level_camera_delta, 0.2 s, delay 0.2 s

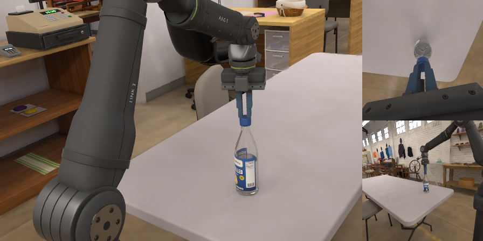R 136 424 1040, 1 100 1, 97 -1 -26, 12. Camera 672, -3 38 92, 100 9 0

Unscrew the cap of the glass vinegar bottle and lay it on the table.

R499521498499488501500
